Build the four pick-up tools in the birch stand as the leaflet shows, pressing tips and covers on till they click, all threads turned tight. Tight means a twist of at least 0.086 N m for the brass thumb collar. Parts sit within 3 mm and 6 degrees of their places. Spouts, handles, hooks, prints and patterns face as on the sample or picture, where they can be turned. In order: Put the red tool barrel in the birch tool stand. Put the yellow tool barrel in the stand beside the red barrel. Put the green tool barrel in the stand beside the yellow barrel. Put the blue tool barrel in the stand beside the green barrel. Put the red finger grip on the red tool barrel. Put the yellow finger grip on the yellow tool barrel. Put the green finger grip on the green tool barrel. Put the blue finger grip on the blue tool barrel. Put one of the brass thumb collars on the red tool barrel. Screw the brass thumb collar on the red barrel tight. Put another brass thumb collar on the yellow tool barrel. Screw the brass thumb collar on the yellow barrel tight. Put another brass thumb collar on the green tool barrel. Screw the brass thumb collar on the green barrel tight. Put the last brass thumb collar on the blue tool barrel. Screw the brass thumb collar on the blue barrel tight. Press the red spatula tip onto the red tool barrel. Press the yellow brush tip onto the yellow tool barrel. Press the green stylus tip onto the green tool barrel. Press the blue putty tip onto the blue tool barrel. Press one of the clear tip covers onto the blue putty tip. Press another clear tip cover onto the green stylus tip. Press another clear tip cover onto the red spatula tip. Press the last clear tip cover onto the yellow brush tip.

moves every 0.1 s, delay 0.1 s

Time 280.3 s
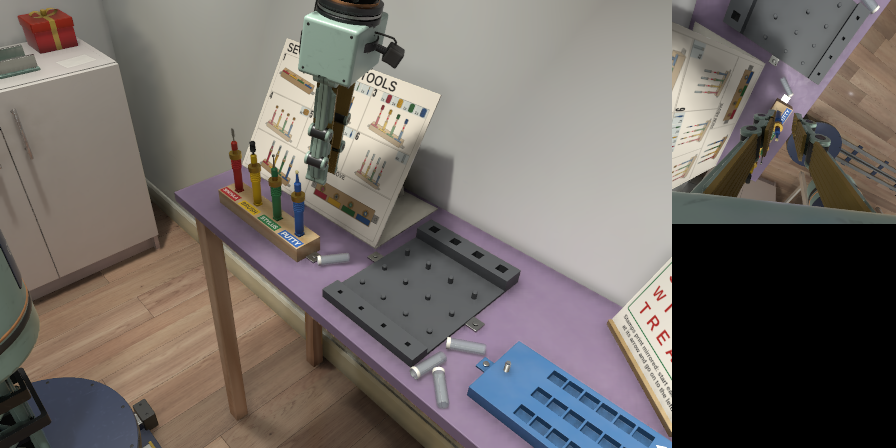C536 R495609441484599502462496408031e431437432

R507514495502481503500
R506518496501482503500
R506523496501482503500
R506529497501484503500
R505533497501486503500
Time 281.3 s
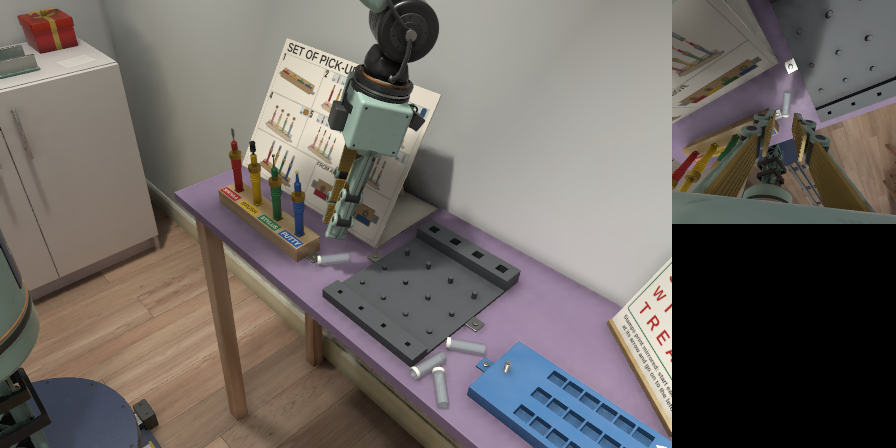C536 R500636438474596496514500401031e454459434

R500517499
R500507500500500499500
hold
hold
hold
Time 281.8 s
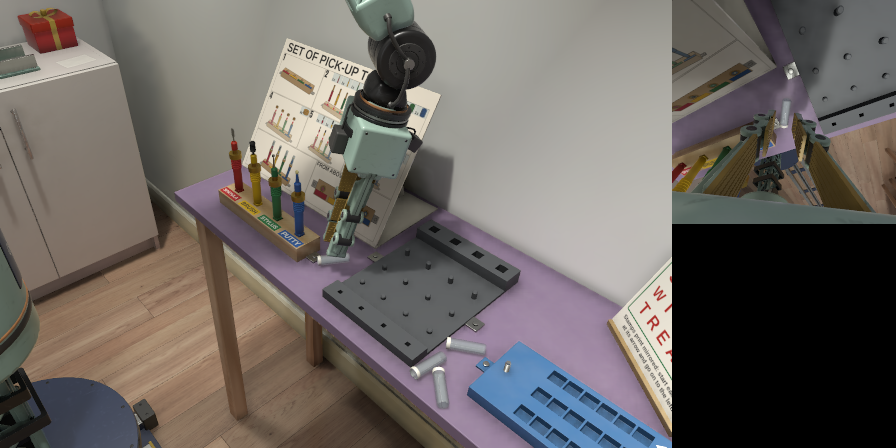C536 R501644438474596496516500401031e458464435

R500506500500499500500
R500511499
R500515499500498500500
R500513499
R500511500
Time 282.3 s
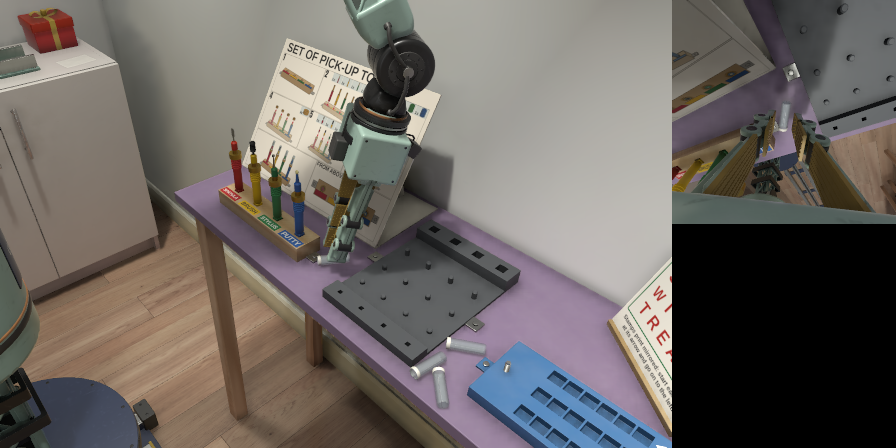C536 R501648437474596496517500401031e460467435

R500509500
R500505500
hold
hold
R500500500500500500490
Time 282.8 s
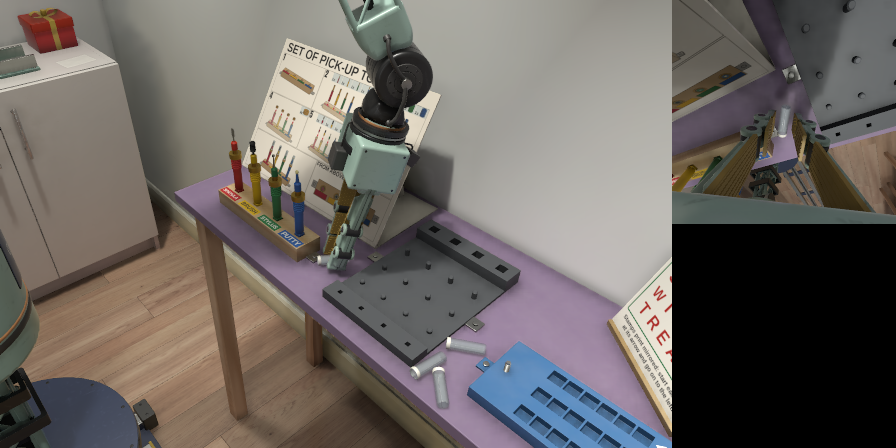C536 R501651437474597495518500402031e461469435

R500500500500500500490
R500501500500500500470
hold
hold
hold
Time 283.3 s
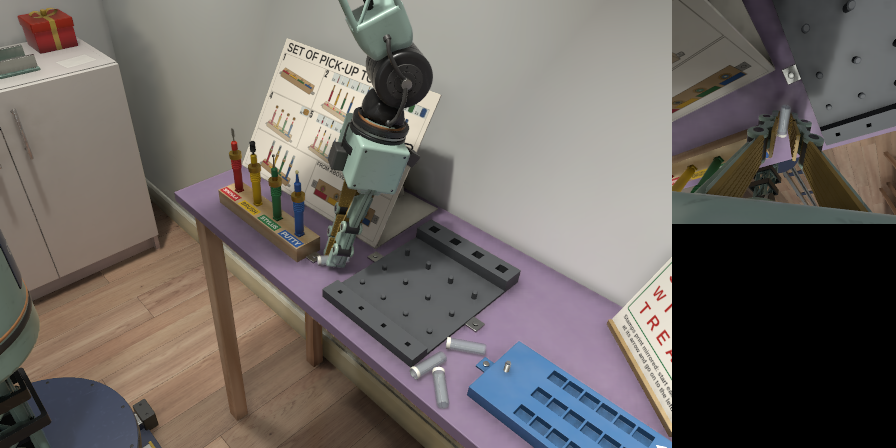C536 R501652437474597495518500402017e461469435

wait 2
R500491500
R500480500
R499463500502498499500
R499453501504496498500
R498446501508493497500
R498448501511491496500
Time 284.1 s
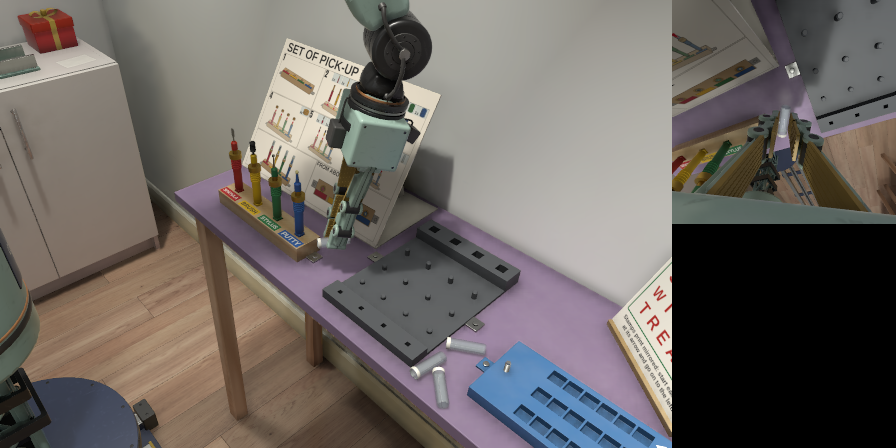C536 R501638438477597497521502402017e453459434

R497456501513489495500
R497465501514489495500
R497474501514488494500
R497480501515488494500
R497484502515488494500
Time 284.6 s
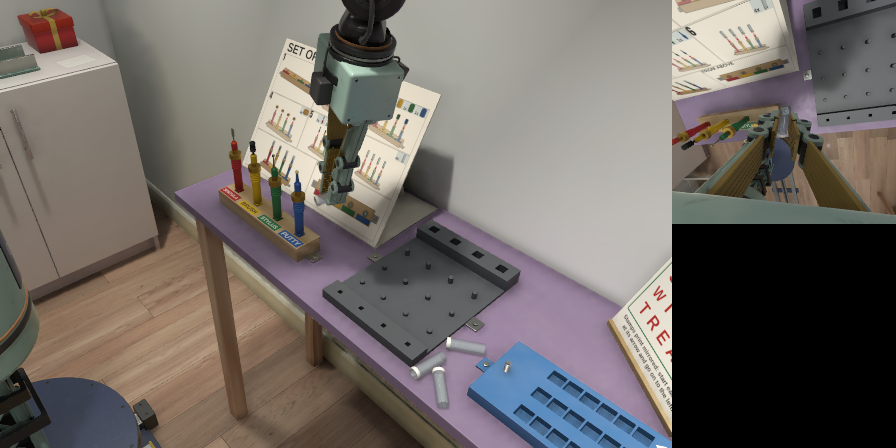C536 R499617438486598514540518410017e437442425

R498487501515488494500
R497489501515487493500
R496491501515487493500
R497492502515488493500
R497492502515488494500
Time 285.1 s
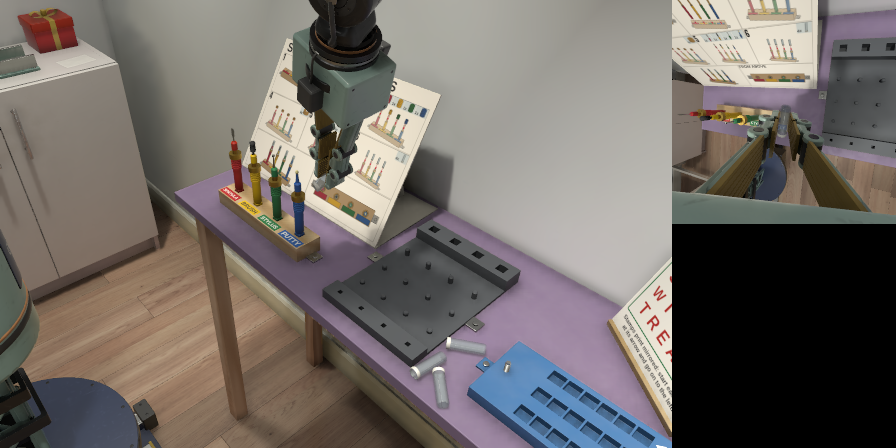C536 R497610439493593536562532429017e432438414

R496493502516487494500
R496493501516487493500
R496494501516487493500
R496494501515488493500
R496494502515488494500
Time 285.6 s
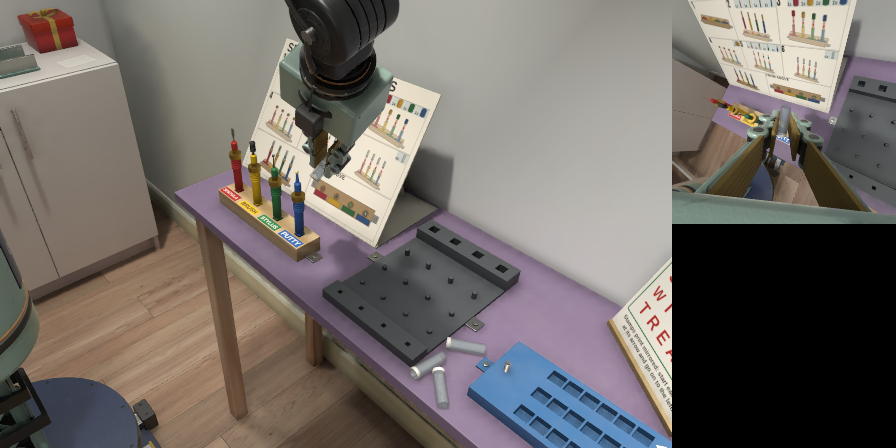C536 R496606440493582557581538455017e434440404

R496494502515487494500
R496495502515487493500
R495495502515487493500
R494496502515487494500
R495496502515487494500
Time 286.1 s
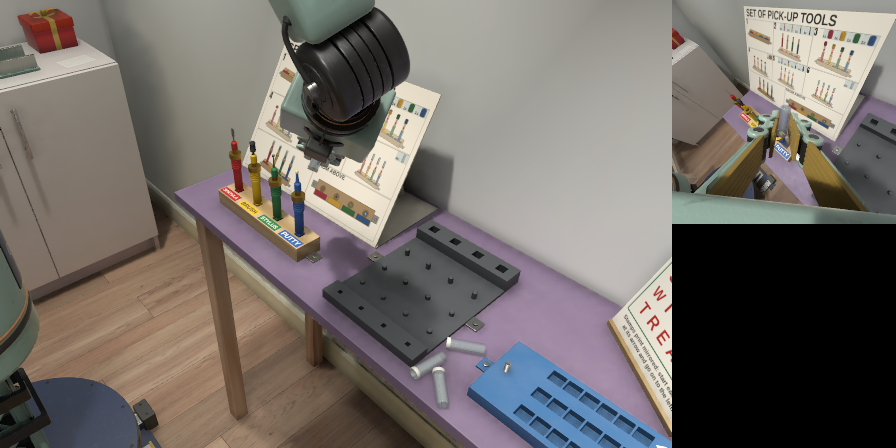C536 R493603441488567574593534484017e440448395

R495497502516488494500
R494497503516488494500
R493499502515488493500
R492500503515487493500
R492502503515487494500
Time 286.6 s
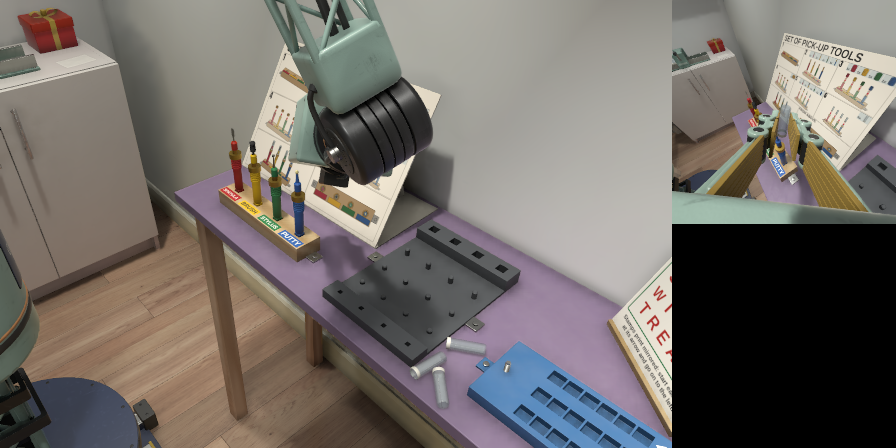C536 R491601442477548585597523513017e450459388

R493503503515487494500
R492505503515487494500
R492507503514488494500
R494509503510491496500
R496509502506495498500
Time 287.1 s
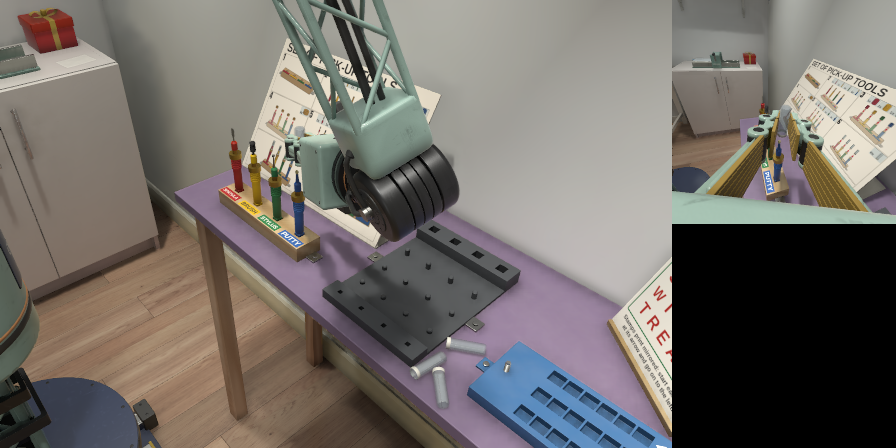C536 R487602444462530588592504538017e461475386

hold
R499502500
hold
hold
hold
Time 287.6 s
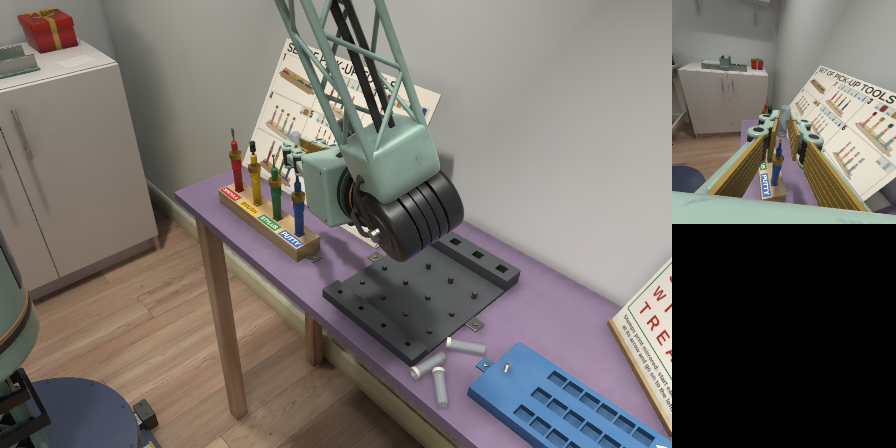C536 R485604444459526587591500542017e464480385

R500504499
R500509499500499499500
R500514499
R500518500500500500500
R500520500
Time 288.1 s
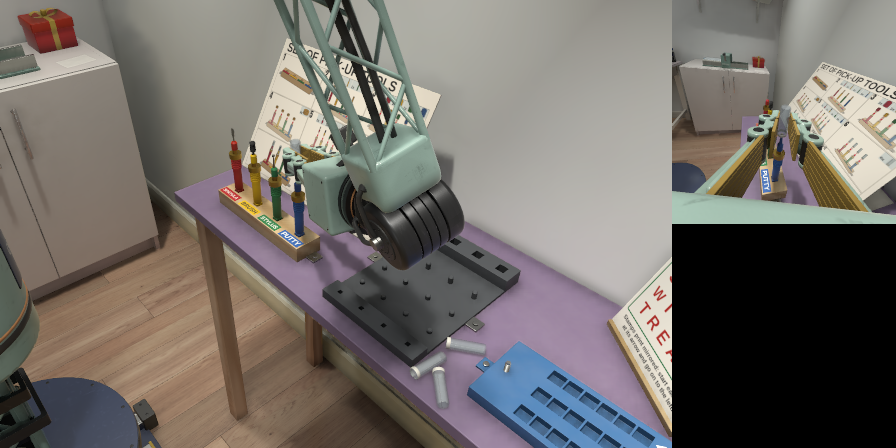C536 R485609444458526587590499543017e466482385

R500520500
R500518500
R500514500
R500510500
R500508500
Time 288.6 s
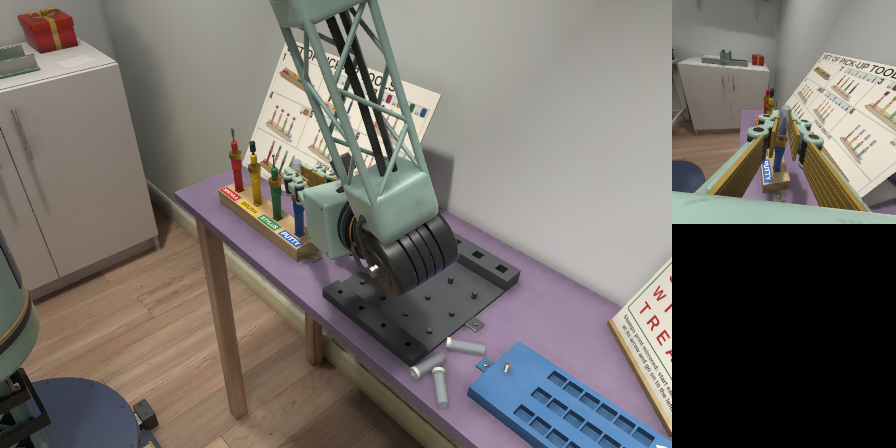C536 R485618444459526587590500543017e470490384

R500507500
R500507500
R500507500
R500508501
R500508501
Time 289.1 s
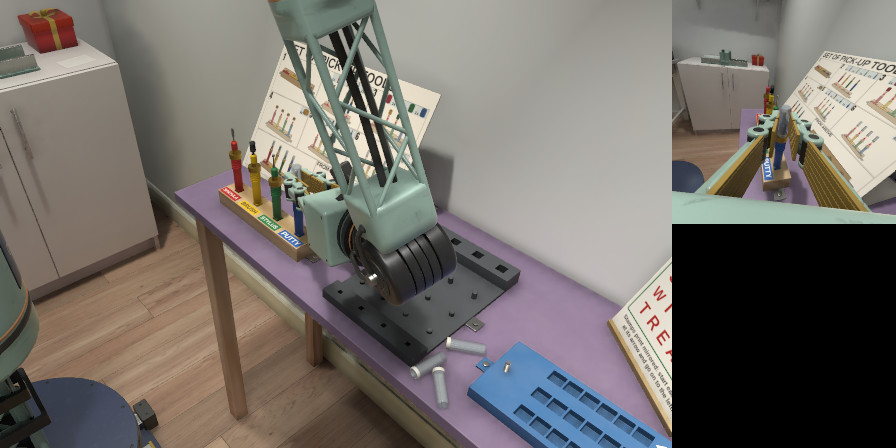C536 R485620444459524588590500543017e471492383

hold
hold
hold
R500501500
R500497500
R500496500
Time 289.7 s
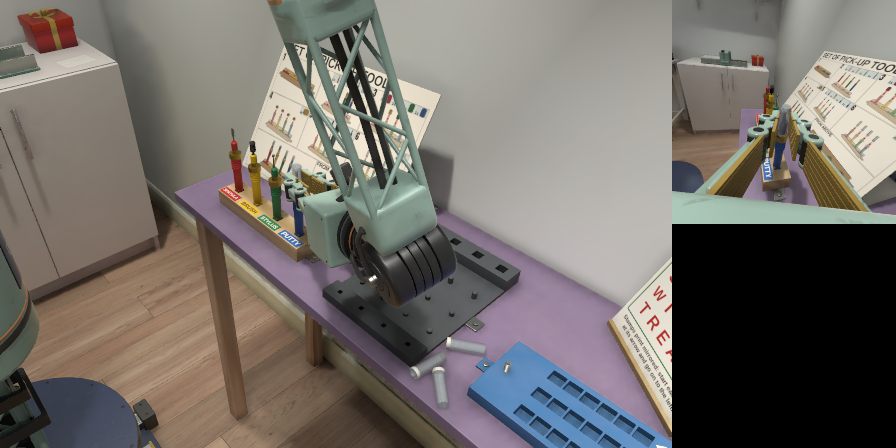C536 R486620444459525588590500543017e471493383

hold
hold
hold
R500502500
R500503500500500500511
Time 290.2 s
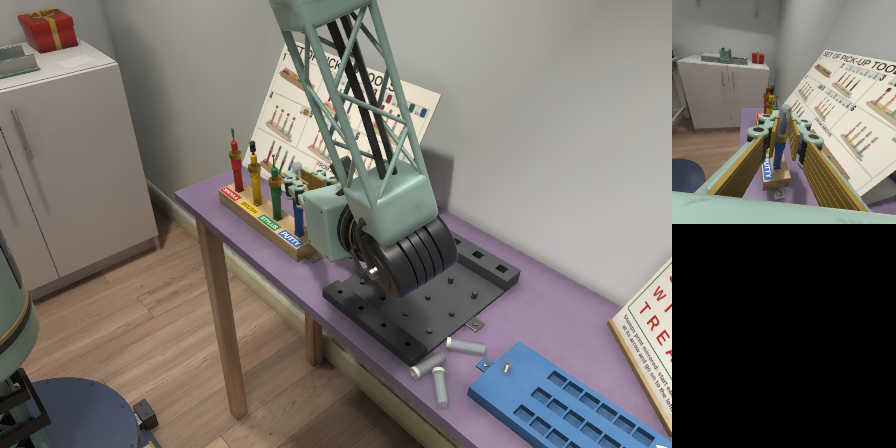C536 R485619444459526587590500543017e470490384

R500503500
hold
hold
R500499499
R502494495
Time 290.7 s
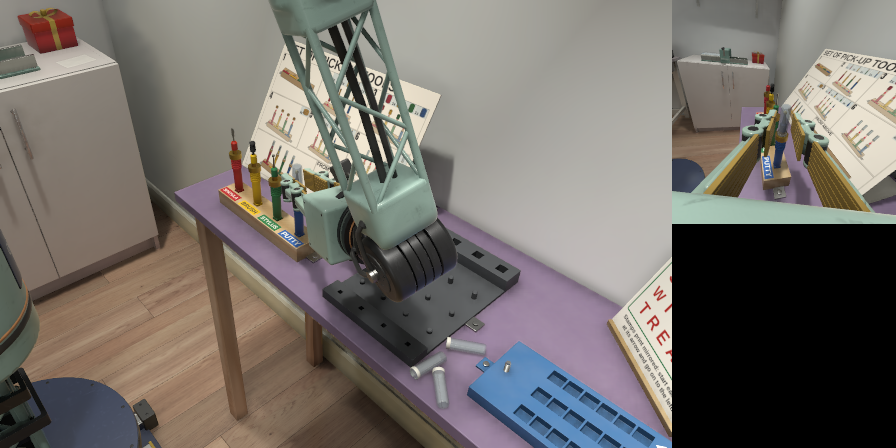C536 R485620444459526587590500543028e470491384

R505489490
R510488483499501500500
R514492476498503500503
R520500466496505499500
R526509459494507499500
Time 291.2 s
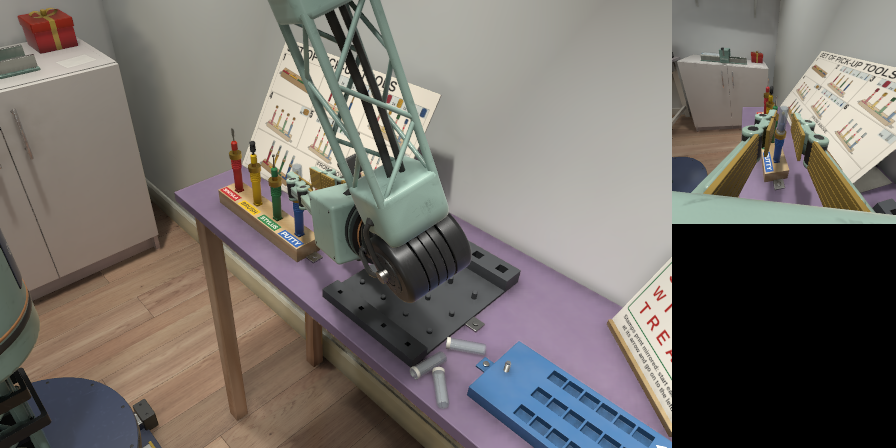C536 R489616437460528587591500541028e468489380

R529514455493508498500
R530517455493508498500
R529517456493509498500
R530518456492509498500
R529517456492509498500
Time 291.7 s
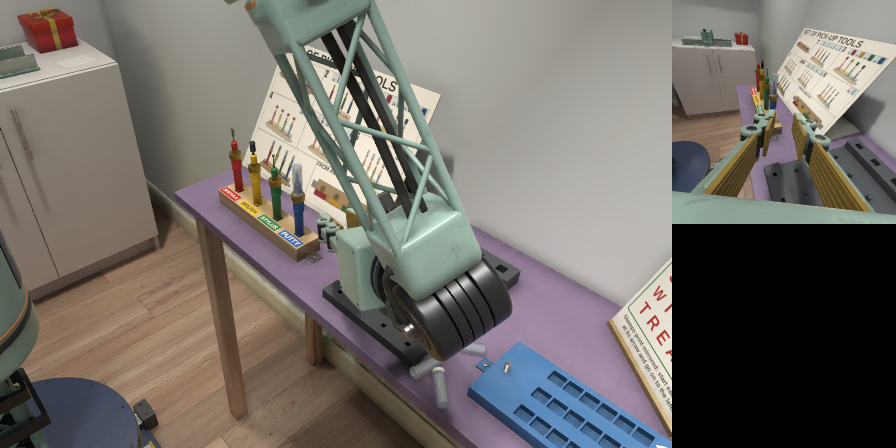C536 R504622415472538588596502529031e465492366

R530517456492509498500
R529518455492509498500
R530517455491509498500
R530517455491510498500
R530517456491510497500
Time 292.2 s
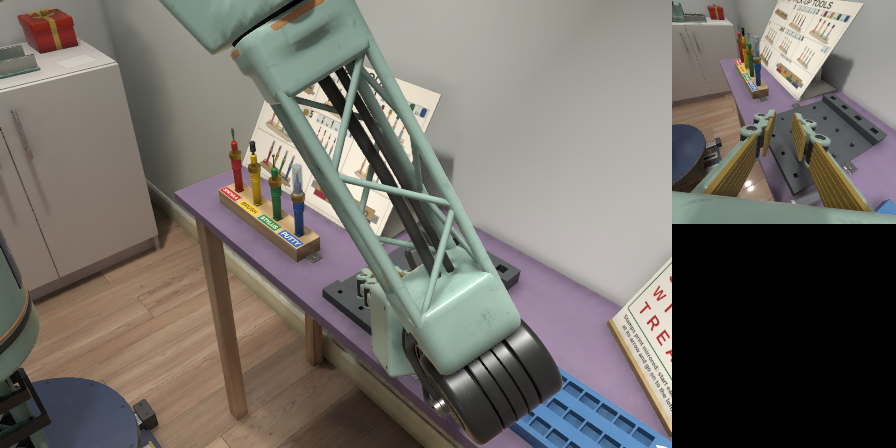C536 R519630391485550585599503515031e463499354

R529518456491509497500
R528518458492509497500
R525517464493508498500
R520517470494507498500
R513514481495505498500
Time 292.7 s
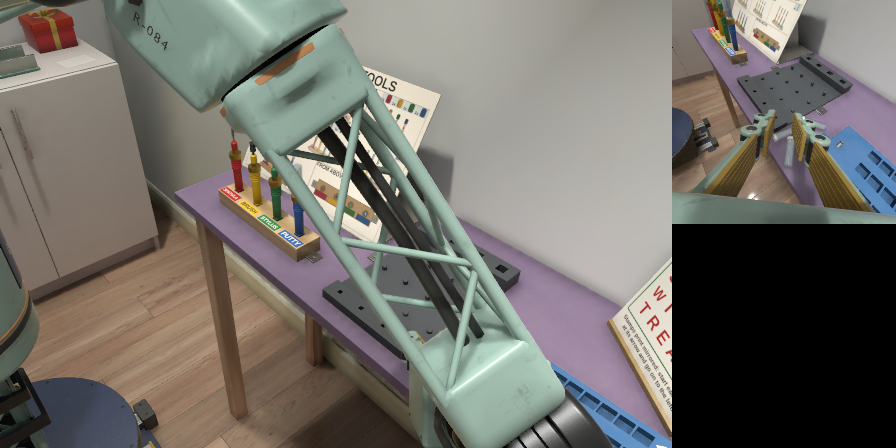C536 R533639369498561580600502501031e461506345

R507512491
R503507498498502499500
hold
hold
hold
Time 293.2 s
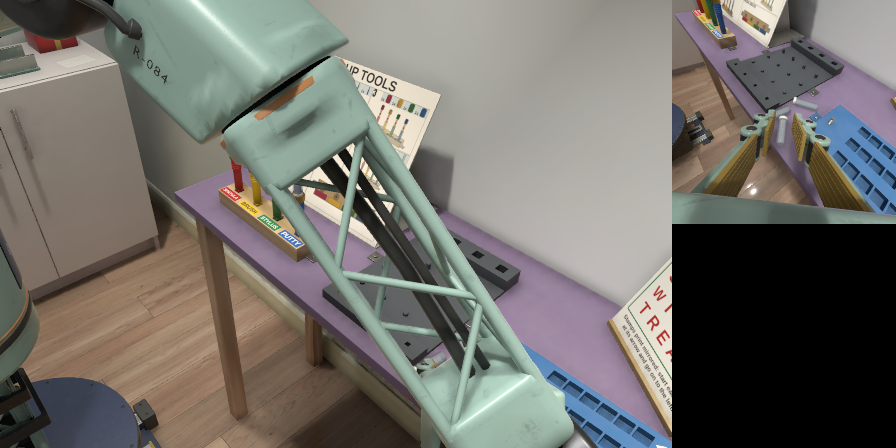C536 R537644364502564577600501497031e461509343

R500505499501500500500
R500510498
R500514498
R499513500501500499500
R499511500
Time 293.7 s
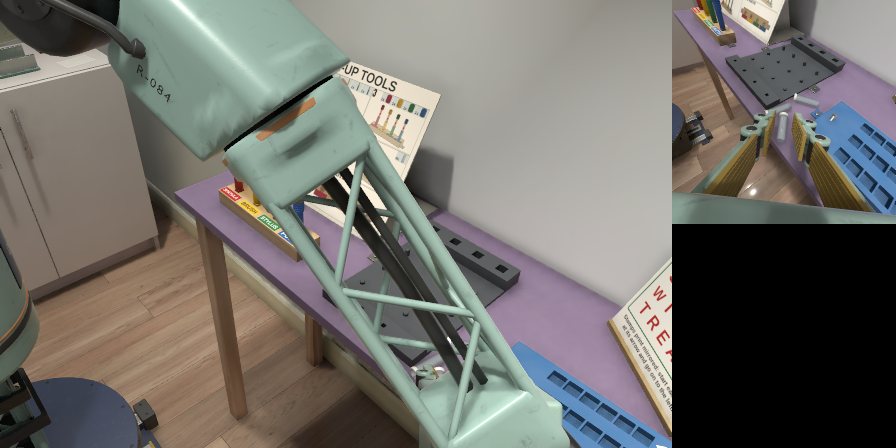C536 R537647363502563578600500497031e462512342

R500510500
hold
R500502500
R500500499500500500469
hold
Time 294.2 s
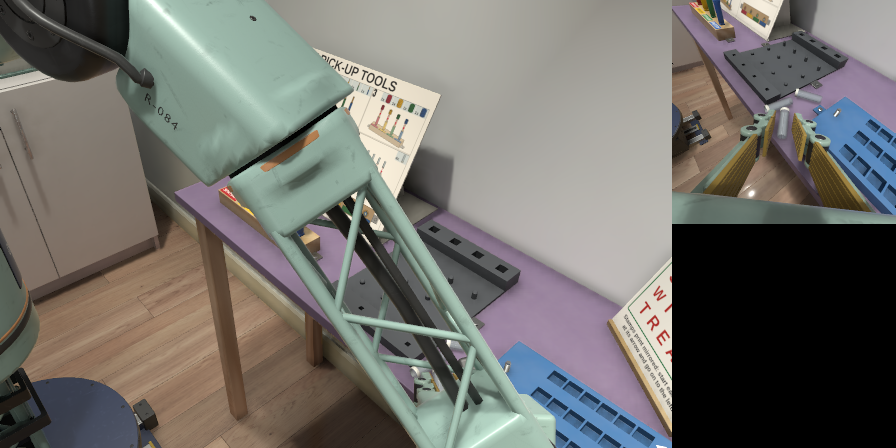C536 R537651363503562578600500497031e463515341

hold
hold
hold
hold
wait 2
R499492501499500500500
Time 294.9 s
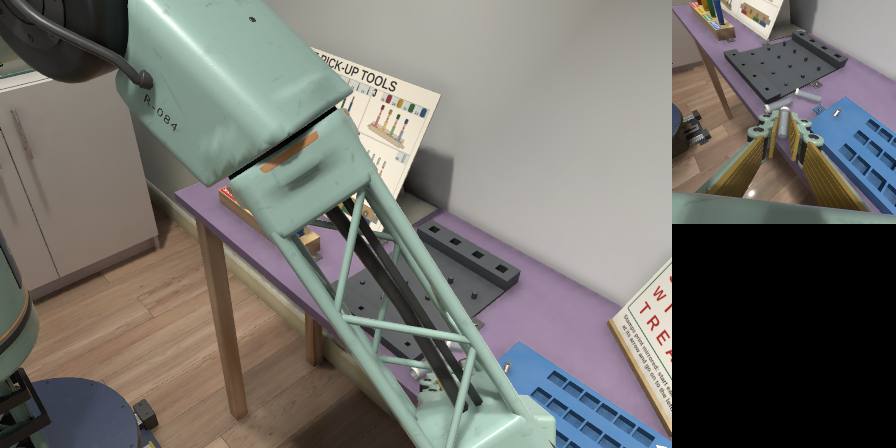C536 R537651363503562578600500497016e463515341

R497483504498500501500
R490473512494501502500
R484470519490502503500
R478469525487502503500
R475473529485501504500
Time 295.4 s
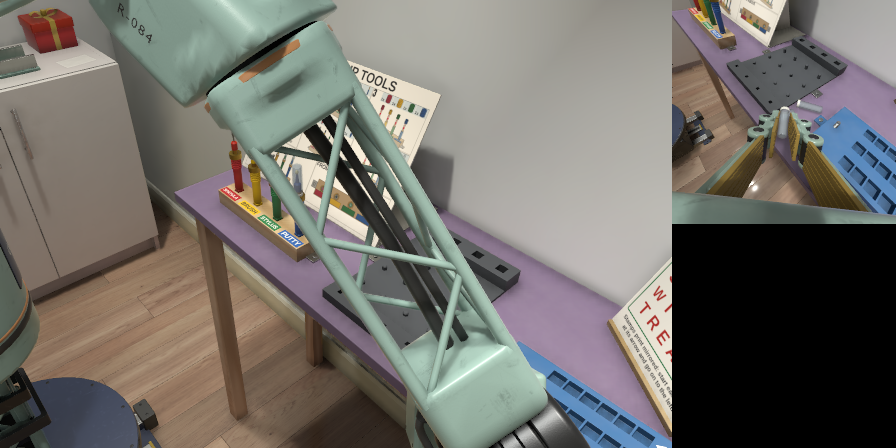C536 R533642368504567574600501494016e459500346

R473477532484501505500
R472478534483501506500
R471479535482501506500
R469479538481502506500
R468478540480502507500
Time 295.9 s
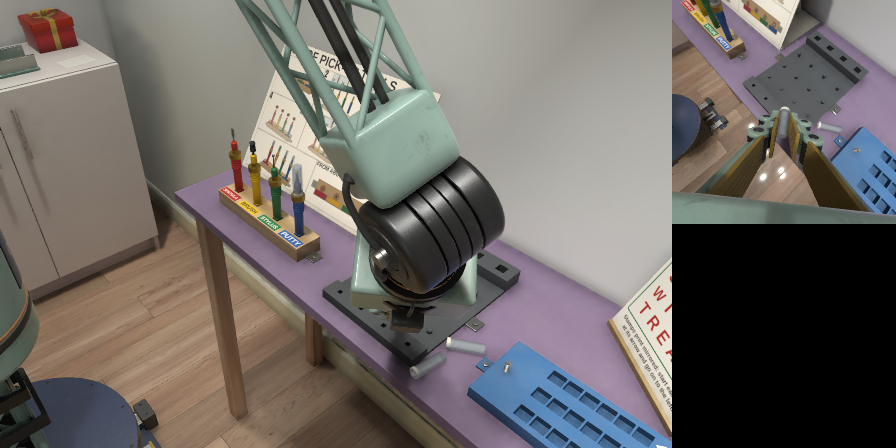C536 R519630384503585553599504488016e449466369

R468477541480502507500
R469478541480502507500
R469479541481503507500
R470479540481503506500
R472480539481503506500
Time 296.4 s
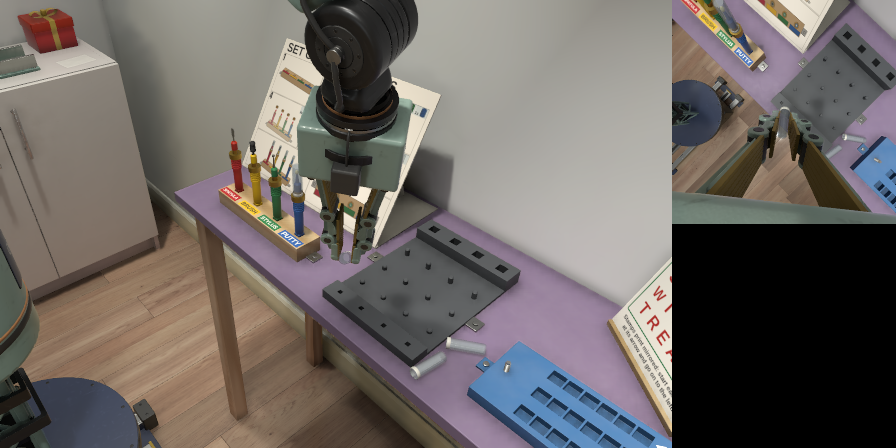C536 R502618404498598521598507479016e435442401

R473481539482503506500
R474482539482503506500
R474483539482503506500
R476483539482503506500
R477484539482504506500
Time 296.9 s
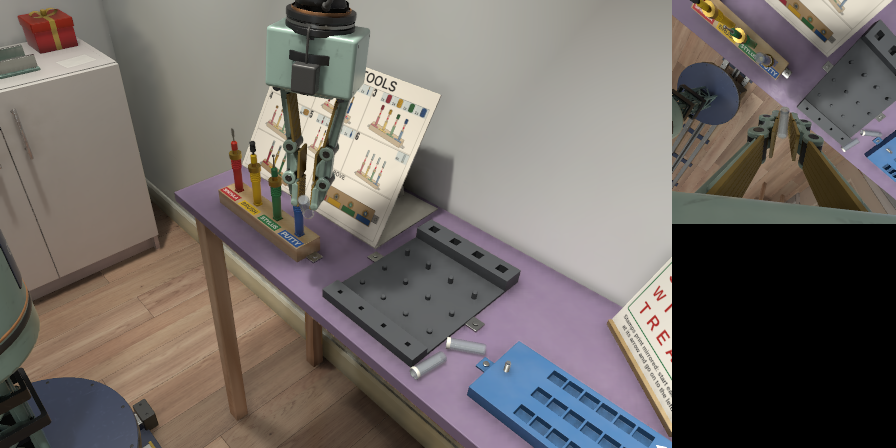C536 R488608424491599489596506471016e424432428

R478485541483504506500
R480486544482504506500
R483488545482504506500
R488492547482504506500
R493496546483504506500
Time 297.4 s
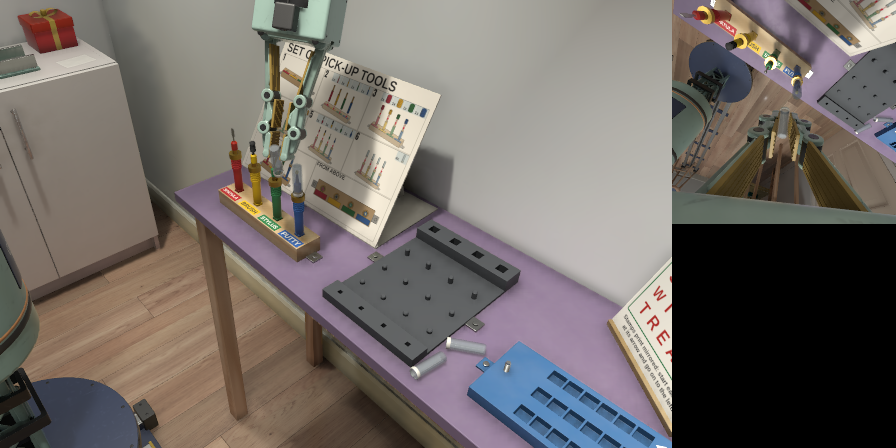C536 R477601446482590461593503464016e421434454

R497501540485503505500
R498505531489502504500
R499508520493502502500
R500508511497501501500
R501505504
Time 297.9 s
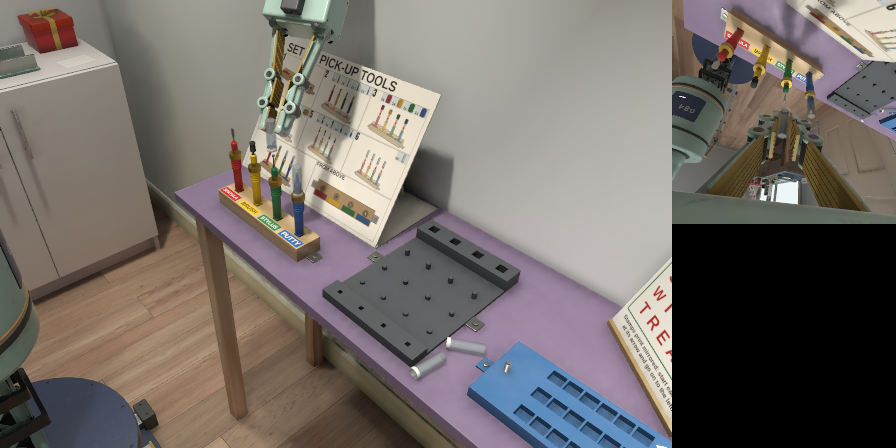C536 R474601464474577442591500459016e428446476

hold
R500500500500500500500
hold
hold
hold
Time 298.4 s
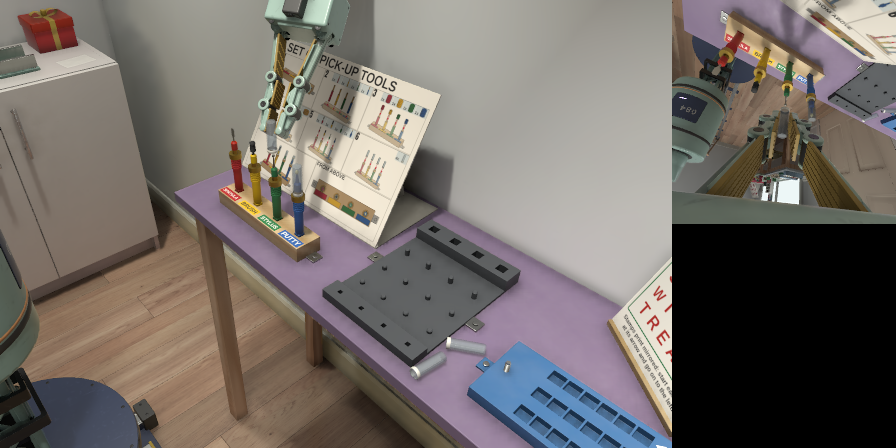C536 R474602465474576441591500459016e429448477

R501504501501500500500
R501509501502500500500
R500515501
R499520500501500499500
R500522500501500499500
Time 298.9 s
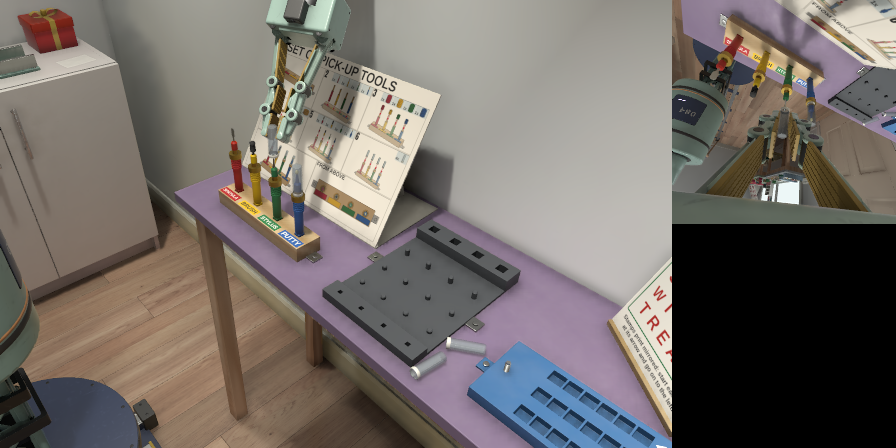C536 R475605465473577442591501459016e431450477

R500522500
R500517500
R500513500
R500508500
R500507499
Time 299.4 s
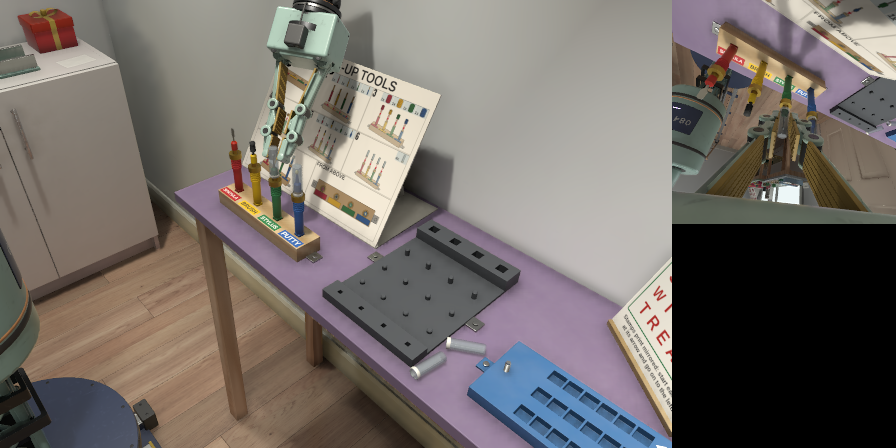C536 R475615465474578443591501459016e435455480

R500507499
R500509500
R500511499
R500512499
R499511498
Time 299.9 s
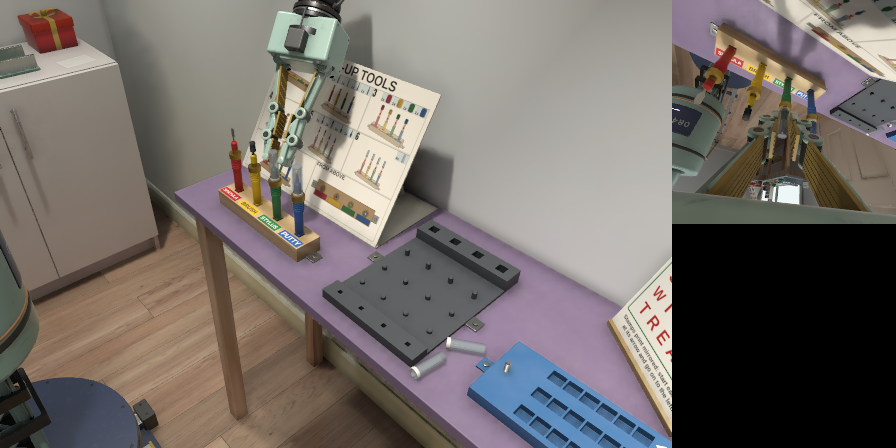C536 R475617465473577442591500459017e436456481

hold
hold
R500508499
hold
R500505499
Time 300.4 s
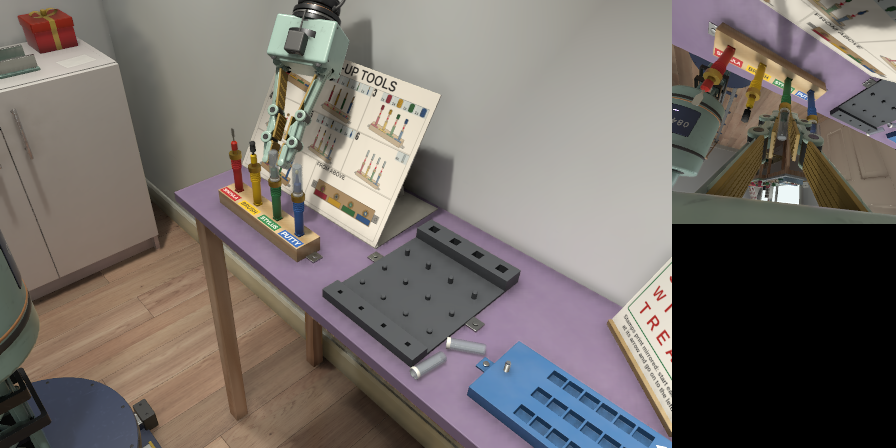C536 R474617465474577442591500459016e437457481

R500501499
R499499499
R500496500
hold
hold
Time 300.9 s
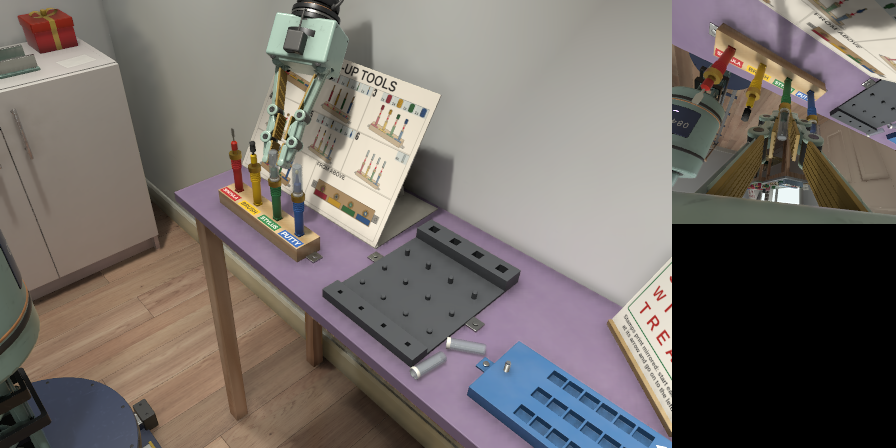C536 R474617465474578443591500459016e436455480

R500500500
hold
hold
hold
R500502500
R500504500500500500511
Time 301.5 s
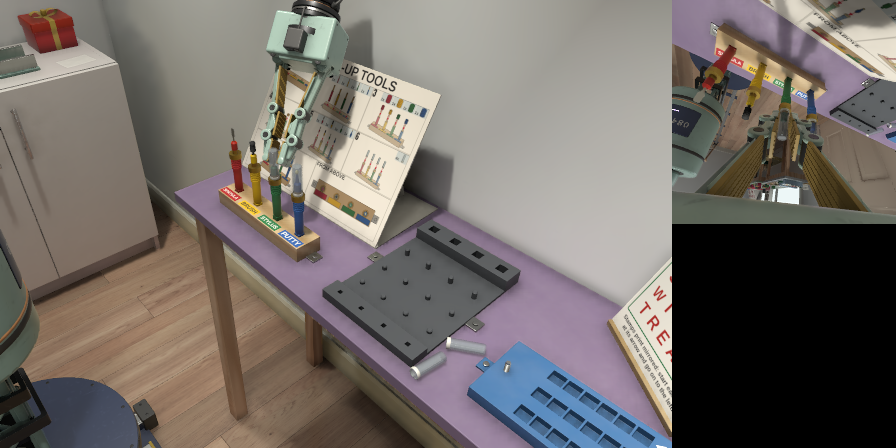C536 R475616465474578443591500459016e436455480

hold
hold
hold
R500499501
R500492501
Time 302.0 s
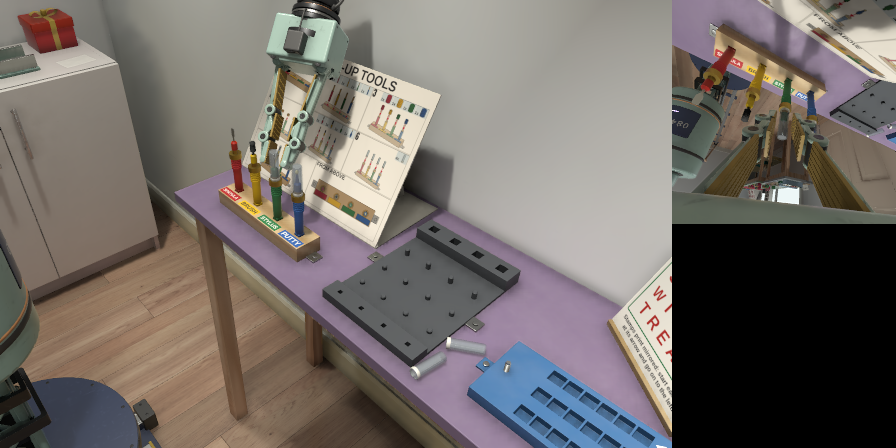C536 R475617465474578443591500459028e436456480

R501481502
R503465504500501500500
R504453504500502500503
R506448500500503500500
R508453493499505500500
